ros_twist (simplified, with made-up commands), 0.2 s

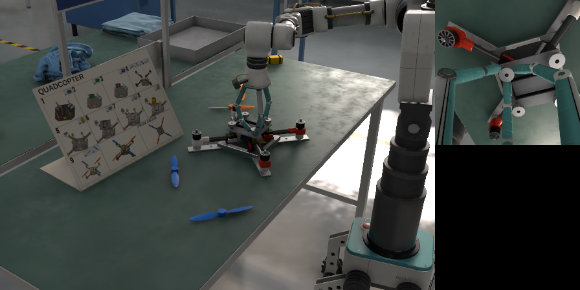R 455 238 87, 0 0 -100, 53 -85 1, 23, tips 0 -19 200, 14 9 199, -16 9 200. Base. Camera 52 1594 817, 32 -81 -49, -93 -36 0

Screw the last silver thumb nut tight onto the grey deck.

twist: {linear: {x: -0.001, y: 0.000, z: 0.003}, angular: {x: 0.00, y: 0.00, z: 2.04}}
gripper: {position: 0.028}
thumb: {thumb_x: 0.000, thumb_y: -0.011, thumb_z: 0.002}
index: {index_x: 0.016, index_y: 0.009, index_z: 0.001}
middle: {middle_x: -0.016, middle_y: 0.012, middle_z: 0.001}
cmd_vel: {linear: {x: 0.000, y: 0.000}, angular: {z: 0.00}}
